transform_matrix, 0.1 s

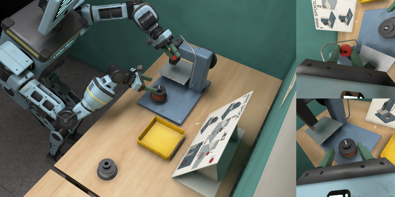R 637 63 131, 63 56 -54, 66 -75 0, 70. L 707 157 273, 77 -12 -63, -60 19 -77, 34. Base. Camera 1027 -905 1164, -26 62 -74, 90 43 4
right matrix: 0.403 0.662 0.632 0.637 0.358 -0.750 0.556 0.063 0.842 0.003 -0.539 0.131; gripper: 0.070
left matrix: -0.210 -0.603 0.770 0.707 -0.975 0.191 -0.116 0.157 -0.077 -0.775 -0.628 0.273; gripper: 0.034
base: 0.000 0.000 0.000

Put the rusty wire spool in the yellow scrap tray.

right matrix: 0.401 0.662 0.633 0.652 0.358 -0.750 0.557 0.075 0.843 0.003 -0.538 0.115
left matrix: -0.209 -0.604 0.769 0.707 -0.975 0.191 -0.116 0.157 -0.077 -0.774 -0.628 0.273; gripper: 0.000
